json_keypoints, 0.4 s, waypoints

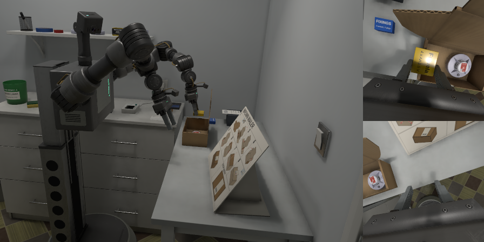R 483 -141 169, 42 -8 -90, -18 -98 1, 56. L 598 234 117, 27 -2 -96, -7 -100 0, 54. Base. Camera 573 -1349 628, -4 94 -34, 100 5 4
{"right": {"points": [432.4, -130.8, 277.2, 489.6, -103.1, 168.5, 475.9, -178.2, 168.9]}, "left": {"points": [564.7, 236.1, 232.7, 595.2, 197.3, 117.2, 600.0, 270.8, 117.3]}, "base": [0.0, 0.0, 0.000]}

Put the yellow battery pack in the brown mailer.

{"right": {"points": [432.2, -130.9, 277.2, 489.4, -103.0, 168.5, 475.7, -178.2, 168.9]}, "left": {"points": [561.7, 180.0, 231.2, 592.4, 142.8, 115.9, 596.9, 212.3, 115.7]}, "base": [0.0, 0.0, 0.001]}
